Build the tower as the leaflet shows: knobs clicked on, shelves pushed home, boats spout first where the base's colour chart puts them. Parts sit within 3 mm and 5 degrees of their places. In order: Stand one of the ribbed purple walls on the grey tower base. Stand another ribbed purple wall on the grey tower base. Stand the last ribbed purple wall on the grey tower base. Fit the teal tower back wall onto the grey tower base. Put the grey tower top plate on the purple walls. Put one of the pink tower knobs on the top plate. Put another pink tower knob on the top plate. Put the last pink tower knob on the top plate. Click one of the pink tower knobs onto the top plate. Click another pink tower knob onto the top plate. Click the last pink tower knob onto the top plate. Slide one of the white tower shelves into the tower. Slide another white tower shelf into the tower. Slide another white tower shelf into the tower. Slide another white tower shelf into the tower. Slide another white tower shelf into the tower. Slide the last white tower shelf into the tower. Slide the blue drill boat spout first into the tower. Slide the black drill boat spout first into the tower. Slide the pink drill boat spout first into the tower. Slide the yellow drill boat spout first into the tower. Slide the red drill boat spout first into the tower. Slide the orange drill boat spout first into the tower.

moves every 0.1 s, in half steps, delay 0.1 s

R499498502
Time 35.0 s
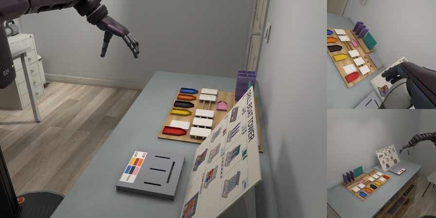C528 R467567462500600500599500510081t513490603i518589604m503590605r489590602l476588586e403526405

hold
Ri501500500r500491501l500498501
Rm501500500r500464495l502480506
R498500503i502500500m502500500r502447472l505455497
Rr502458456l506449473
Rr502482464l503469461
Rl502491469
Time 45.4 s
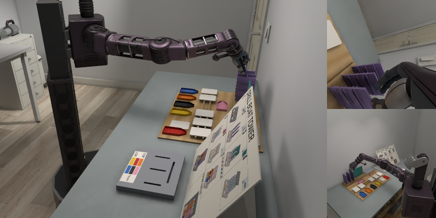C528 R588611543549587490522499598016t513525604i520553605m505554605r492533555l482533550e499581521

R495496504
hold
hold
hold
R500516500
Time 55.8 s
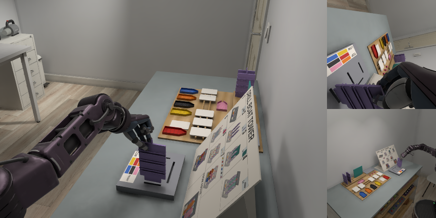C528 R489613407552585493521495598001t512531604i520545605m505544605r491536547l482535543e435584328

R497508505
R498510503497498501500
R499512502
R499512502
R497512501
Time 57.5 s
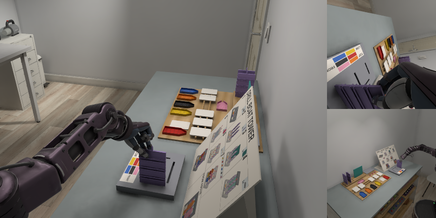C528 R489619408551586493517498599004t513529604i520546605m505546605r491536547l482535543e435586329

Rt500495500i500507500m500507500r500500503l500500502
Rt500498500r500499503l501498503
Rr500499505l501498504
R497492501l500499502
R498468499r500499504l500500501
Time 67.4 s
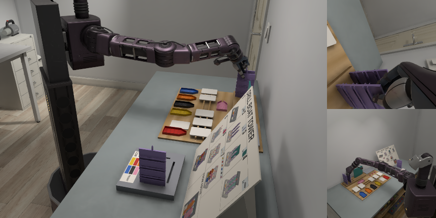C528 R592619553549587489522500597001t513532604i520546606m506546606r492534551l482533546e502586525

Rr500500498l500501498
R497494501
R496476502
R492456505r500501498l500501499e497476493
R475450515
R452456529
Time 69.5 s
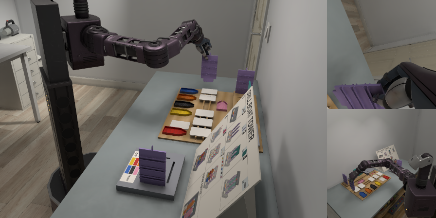C528 R553607583551586492519499598001t513533604i520546606m505546606r492535548l482535543e494581509

B496496500
R497498501 B491491500
B486485500
B482480500
B478475499
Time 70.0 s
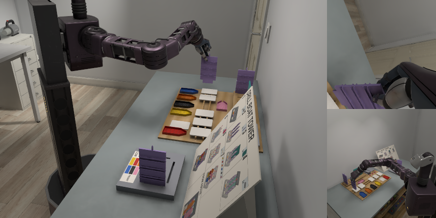C528 R552607577551586491519499598001t513533604i520546606m505546606r492535548l482535543e492581504

B474472499
B470468499
B466464500
B463460500
B460457499
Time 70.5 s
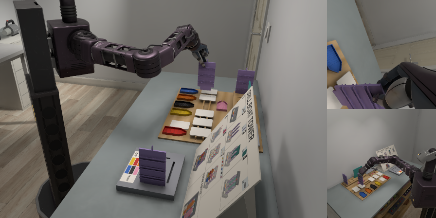C528 R546607554551586491519499598001t513533604i520546606m505546606r492535548l482535543e487581483

B457454499
B454451499
B453449499
B452448499
B450446499
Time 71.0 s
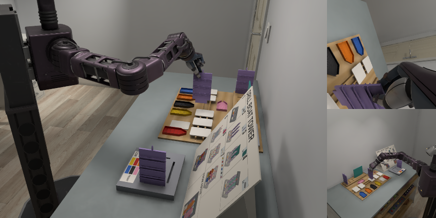C528 R536607520551586491519499598001t513533604i520546606m505546606r492535548l482535543e477581450

B450446499
B450446499
B450446499
B450446499
B451447499
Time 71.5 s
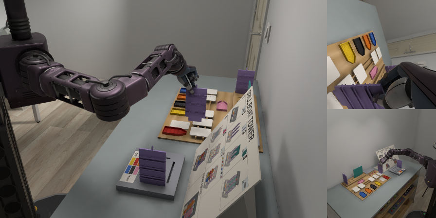C528 R526607481551586491520498598001t513533604i520546606m505546606r492535548l482535543e467581411

B453449499
B455452499
B458455500
B459456500
B462459499
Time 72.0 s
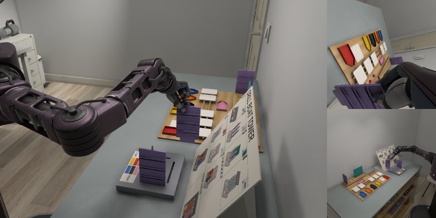C528 R516607447551586491520499598001t513533604i520546606m505546606r492535548l482535543e457581376

B466464499
B470468499
R499500506500500500500 B474472500
Rt500511496r500501499 B478476500
B482480500
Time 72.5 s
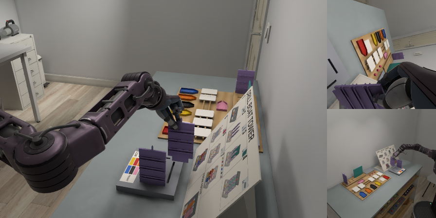C528 R509607423551586491520498598001t513533604i520546606m505546606r492535548l482535543e449581351

B487485500
B491490500
hold
hold
hold
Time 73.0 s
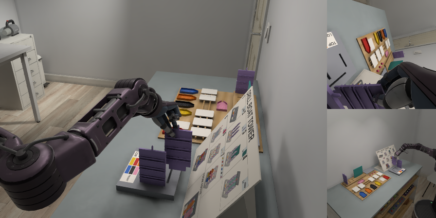C528 R507607415551586491520498598001t513533604i520546606m505546606r492536547l482535543e447581341

hold
hold
hold
hold
hold
R475504515
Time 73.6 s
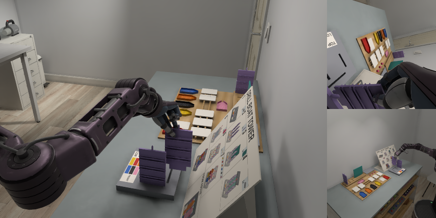C528 R507607415551586491520498598001t513533604i520546606m505546606r492536547l482535543e447581342

R454510526501498498500
R447514529
R453514527
R457518525500498500500
R460518523
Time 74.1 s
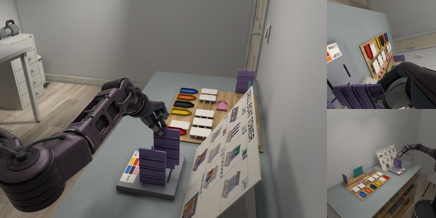C528 R498610420551585492519497598001t513533604i520546606m505546606r492536547l482535543e446582341

R473512514
R489504507
hold
hold
R499498502502500501500
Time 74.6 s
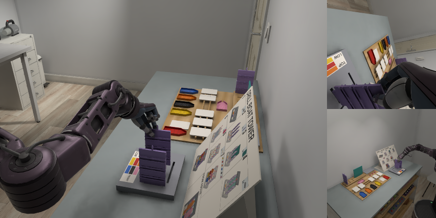C528 R493613423551585492518498598001t513533604i520546606m505546606r492536547l482535543e447583341

R500502500506500501500
R499506497508500502500
R499508497
R497510501502500501500
R498512503
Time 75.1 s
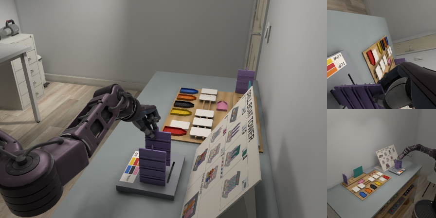C528 R493614423550586496519494598001t513533604i520546606m505546606r492536547l482535543e446584340

R499512502
R499510502
R497510501
R497510501
R497512501
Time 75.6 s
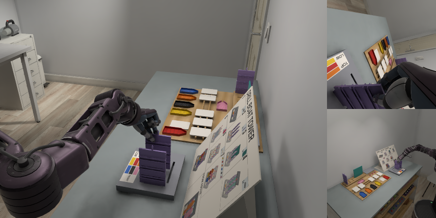C528 R493617423550587496519494598001t513533604i520546606m505546606r492536547l482535543e445585340

R499510502
hold
hold
Ri499493497
hold
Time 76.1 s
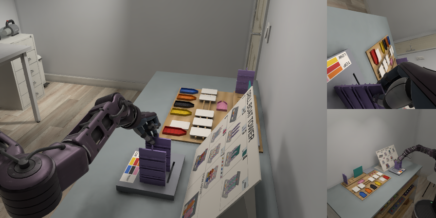C528 R493619423550587496519494598001t513533604i520546606m505546606r492536547l482535543e445586340

Rt500507498i499496498m500496498
Rt500502500i499499500m500499500
Rt500499500i500502500m500502500
Rt500497500i500504500m500504500
Rt500494500i500507500m500507500r500500501l500500501
Rt500493500i500507500m500506500r500500503
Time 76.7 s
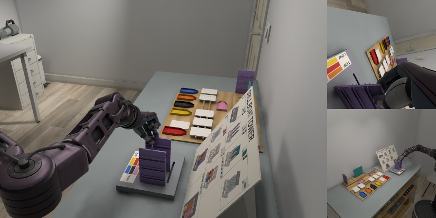C528 R493619423550587496518494598006t512530605i520549605m505549606r492536547l482535543e445586340

Rt500496500i500504500r500499503l500498504
Rr500498505l500499503
R497492501r500500503l501498503
R497470501r500500503l501499503
R504448498
